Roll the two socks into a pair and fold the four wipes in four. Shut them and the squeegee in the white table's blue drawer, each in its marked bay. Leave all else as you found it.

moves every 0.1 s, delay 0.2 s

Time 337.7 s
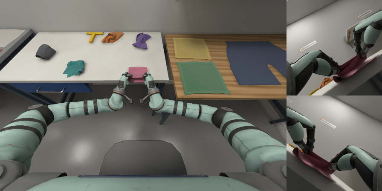C560 R502613348467544583500412547000t511532606i517541605m504542607e585599277 L480613349535544583500588453000t513465605i519458606m503461606e399589277 E500550

R501504494 L500504494
hold
L500499499
hold
hold
hold
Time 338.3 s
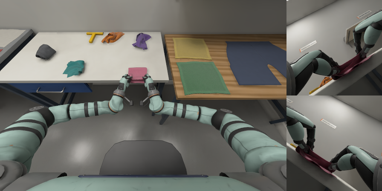C560 R502616346467544583500412547000t511532606i517541605m504542607e585600275 L480615347535544583500588453000t513465605i519458606m503461606e399591275 E500550

L500498499t501486495i497509496m501503497
Lt500496498i498501499m500497499
L500498500t500503499i499496499m500493499
Li500497499m500493499
Lt499504500i500497499m500494500
Lt499504500i500497500
Li500497500m500497500
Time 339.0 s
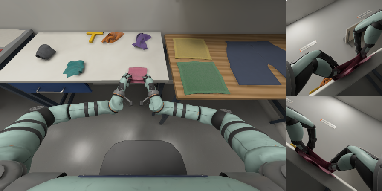C560 R502615346467544583500412547000t511532606i517541605m504542607e585600275 L480615347535544583499588453001t513467604i518454605m503454605e399591275 E500550

L500497499t500503500i500497500m500497500
L500496500t500504500i500496500m500496500
hold
Lt500503500i500497500m500497500
L501498499
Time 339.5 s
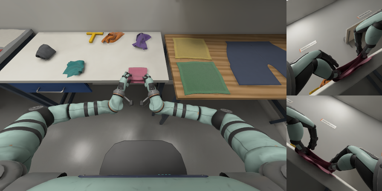C560 R502615346467544583500412547000t511532606i517541605m504542607e585600275 L480615347535544583499588453011t513472604i518449605m503449605e399590275 E500550

hold
Lt500501500
L500498499
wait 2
L499496497
L498494495t500502500i500499500m500499500
L497492493
L496491491t500504500i500497500m500497500
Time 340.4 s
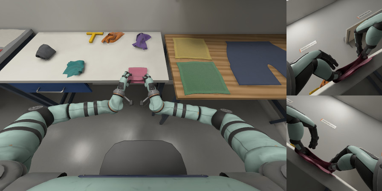C560 R502615346467544583500412547000t511532606i517541605m504542607e585600275 L480614347535544583499588453015t513475604i518447605m503447605e399590275 E500550

L496492489
L496493489t498504500i500497500m500497500
L496494491
L497495493t495503500
Lt494502500
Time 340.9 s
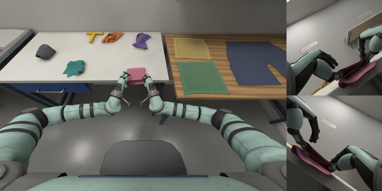C560 R501615346466544583500412547000t511532606i517541605m504542607e585600275 L478611342535544582500588453023t516479604i518444605m503443605e395589273 E500550

L498498497t493501500
L498499498t492500500
Lt491500499
Lt490500499
Lt490500499
L501499500499502500500t490500499e500495505
L504500503497503499500t489499499e501493507
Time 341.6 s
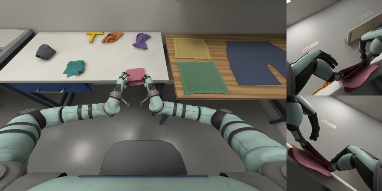C560 R501615346466544583501412547000t511532606i517541605m504542607e585600275 L477610341535544583500588453025t516480605i518443605m503442605e394589272 E500550

L505500504495505498500
L506499503494506497500
L505498499493504498500
L504497496491502499500t498501500
L503496493490502499500t500501500
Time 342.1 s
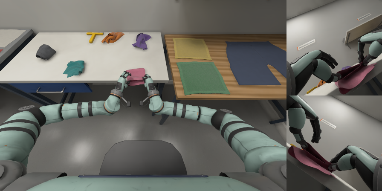C560 R501616346467544583501412547000t511532606i517541605m504542607e585600275 L480611343542548577500585448024t508479604i518443605m503442605e395587275 E500550

L502496491490502499500t502501500
L501496491491501499500t505500500
L501495491493501499500t506500500e496492503
L501494489493501500500
L501493489494500500500
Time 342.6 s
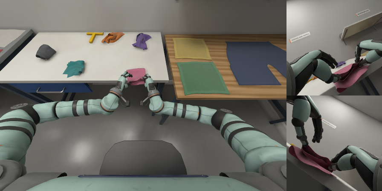C560 R502616347467544583500412547000t511532606i517541605m504542607e585600275 L481610339545559566500575433024t508479604i518443605m503442605e392583275 E500550

L501493491495500500500
L501495493497500500500
L501497496498500500500
hold
hold
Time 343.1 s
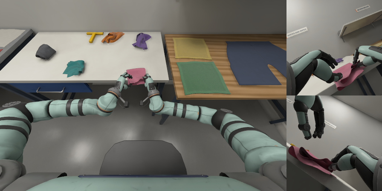C560 R502615346467544583500412547000t511532606i517541605m504542607e585600275 L482607334546566560500567426024t513479604i518443605m503442605e390580275 E500550

hold
hold
R504498495498500500500
R507498492497500500500
R506498494498500500500
hold
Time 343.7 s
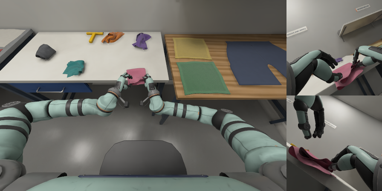C560 R502615346467545583500412548000t511532606i517541605m504542607e586600275 L482607334546566559500567425024t513479604i518443605m503442605e390580275 E500550

hold
hold
R500499499
hold
hold
R500499500
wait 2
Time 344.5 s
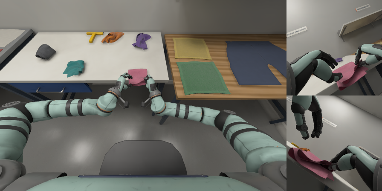C560 R504615344467547582500413550000t511532606i517541605m504542607e587600274 L482607334546566559500567425024t513479604i518443605m503442605e390580275 E500550

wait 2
Rt503522492i499488494m500492495
Rt502513496i500495498m500497497
R501498499t502503498i500503500m500503498
Rt501499499i500505500m500505499
Rt502499498i500505499m500505499
hold
